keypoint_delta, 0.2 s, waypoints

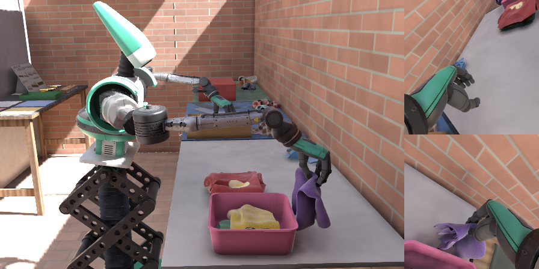R 308 422 1038, 11 99 -1, 99 -11 -8, 3, tips 5 33 124, 21 47 125, 5 54 128, -13 48 122, -27 49 109. L 95 459 1880, 10 99 -9, -73 14 67, 40, tips 15 -20 124, 21 -74 125, 4 -74 126, -12 -75 122, -27 -77 109. Base. Camera 600, -1 27 96, 100 2 0

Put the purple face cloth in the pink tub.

R482507501510499499501500500t514543479i497480490m500483491r502494497l500500500 L500500500497500503503499497t500500500i500500500m500500500r500500500l500500500 B500500500
